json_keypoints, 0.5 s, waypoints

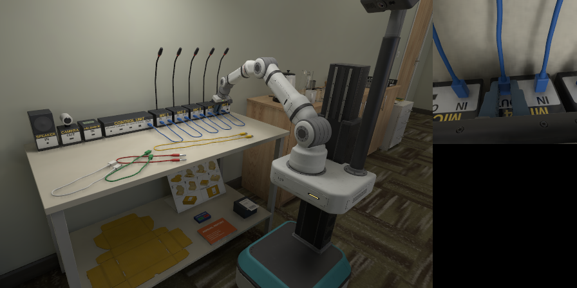R -72 -774 844, 0 -43 -90, 100 0 0, 15. Base. Camera 1000 507 1301, -60 -70 -38, -77 63 3
{"arm": {"points": [-71.3, -722.5, 952.6, -89.1, -773.8, 844.2, -54.3, -773.9, 844.1]}, "base": [0.0, 0.0, 0.000]}

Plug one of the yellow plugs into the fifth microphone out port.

{"arm": {"points": [-71.5, -721.4, 953.3, -95.8, -772.5, 844.8, -48.1, -772.7, 844.7]}}
